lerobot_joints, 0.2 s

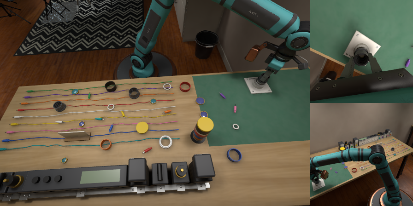R joints -61 20 87 0 73 -168, 445 686 838, 0 0 -100, 75 -66 0, 40. Base. Camera 961 160 1432, -52 -5 -85, -2 100 -5
{"j1.pos": -60.8, "j2.pos": 19.9, "j3.pos": 87.3, "j4.pos": -0.2, "j5.pos": 72.6, "j6.pos": -167.8, "grip.pos": 36, "forward.pos": 0.0, "left.pos": 0.0, "turn_left.pos": 0.0}

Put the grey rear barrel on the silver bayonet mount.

{"j1.pos": -60.7, "j2.pos": 19.7, "j3.pos": 87.5, "j4.pos": -0.2, "j5.pos": 72.5, "j6.pos": -167.8, "grip.pos": 27, "forward.pos": -0.1, "left.pos": -0.1, "turn_left.pos": 0.0}
